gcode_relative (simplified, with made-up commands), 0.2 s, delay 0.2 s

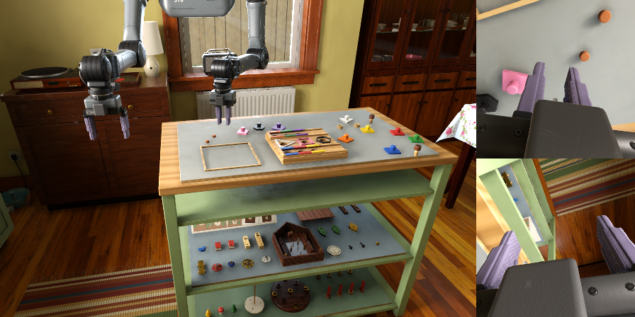R 597 -276 146, 0 0 -100, 0 -100 0, 94. L 346 92 84, 1 1 -100, -32 -95 -1, 26. Base. Camera 1576 74 542, -89 5 -45, 6 100 -1

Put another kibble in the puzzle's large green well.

T2 G91 G1 X-2.0 Y-6.7 Z-6.6 A0.4 B0.0 C-0.8 S26.4
